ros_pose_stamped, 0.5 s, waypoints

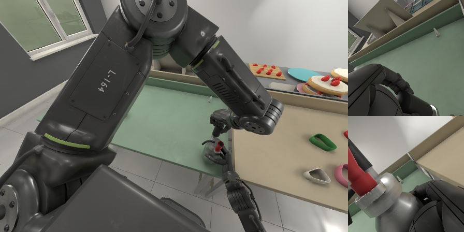R 419 -16 881, 33 92 -20, 94 -34 0, 66, tips 13 0 104, 18 78 105, 4 79 105, -10 79 103, -22 76 91. L 449 -3 1019, 0 0 -100, -70 -71 -1, 26, tips 12 -18 104, 20 -56 105, 5 -58 105, -8 -35 50, -18 -34 46. Base. Head 27 48. Camera 120 35 1395, 60 30 -75, 45 -89 0
right_pose: {position: {x: 0.4193, y: -0.0165, z: 0.8808}, orientation: {x: -0.634, y: -0.446, z: -0.519, w: 0.362}}
right_gripper: {position: 0.0658}
right_thumb: {thumb_x: 0.0132, thumb_y: 0.0002, thumb_z: 0.1044}
right_index: {index_x: 0.0183, index_y: 0.0783, index_z: 0.1053}
right_middle: {middle_x: 0.0040, middle_y: 0.0789, middle_z: 0.1054}
right_ring: {ring_x: -0.0097, ring_y: 0.0793, ring_z: 0.1026}
right_little: {little_x: -0.0222, little_y: 0.0764, little_z: 0.0912}
left_pose: {position: {x: 0.4485, y: -0.0035, z: 1.0192}, orientation: {x: -0.926, y: 0.378, z: -0.001, w: 0.002}}
left_gripper: {position: 0.0261}
left_thumb: {thumb_x: 0.0119, thumb_y: -0.0184, thumb_z: 0.1043}
left_index: {index_x: 0.0197, index_y: -0.0564, index_z: 0.1055}
left_middle: {middle_x: 0.0052, middle_y: -0.0580, middle_z: 0.1050}
left_ring: {ring_x: -0.0083, ring_y: -0.0347, ring_z: 0.0504}
left_little: {little_x: -0.0180, little_y: -0.0335, little_z: 0.0457}
base: {forward: 0.0000, left: 0.0000, turn_left: 0.000}
head: {pan: 0.464, tilt: 0.842}

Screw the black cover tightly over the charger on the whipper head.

right_pose: {position: {x: 0.4211, y: -0.0169, z: 0.8773}, orientation: {x: -0.635, y: -0.445, z: -0.516, w: 0.362}}
right_gripper: {position: 0.0513}
right_thumb: {thumb_x: 0.0105, thumb_y: 0.0502, thumb_z: 0.0914}
right_index: {index_x: 0.0169, index_y: 0.0473, index_z: 0.1023}
right_middle: {middle_x: 0.0034, middle_y: 0.0639, middle_z: 0.1044}
right_ring: {ring_x: -0.0097, ring_y: 0.0723, ring_z: 0.1026}
right_little: {little_x: -0.0224, little_y: 0.0744, little_z: 0.0921}
left_pose: {position: {x: 0.4501, y: -0.0059, z: 1.0158}, orientation: {x: -0.703, y: 0.711, z: 0.001, w: -0.002}}
left_gripper: {position: 0.0101}
left_thumb: {thumb_x: 0.0136, thumb_y: -0.0319, thumb_z: 0.1016}
left_index: {index_x: 0.0188, index_y: -0.0486, index_z: 0.1040}
left_middle: {middle_x: 0.0052, middle_y: -0.0510, middle_z: 0.1034}
left_ring: {ring_x: -0.0083, ring_y: -0.0365, ring_z: 0.0471}
left_little: {little_x: -0.0181, little_y: -0.0349, little_z: 0.0432}
base: {forward: 0.0000, left: -0.0001, turn_left: 0.000}
